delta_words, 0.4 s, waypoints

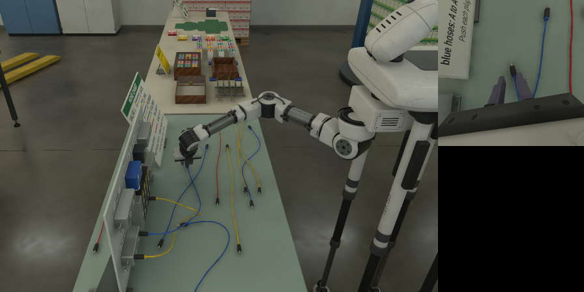R -132 894 1291, -12 82 55, 97 -1 23, 25. Base. Camera 939, 1 53 85, 100 -1 0

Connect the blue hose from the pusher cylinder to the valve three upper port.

R down 29 away 16 ccw 1 B500500500
